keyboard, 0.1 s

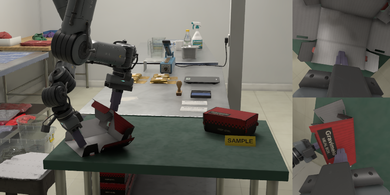R -125 418 1519, -22 97 -12, 84 25 47, 0. L -242 533 1454, 37 90 21, 49 0 -87, 0. Base. Camera 551, 0 24 97, 100 1 0

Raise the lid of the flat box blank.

R> a2 r20 s1 z5
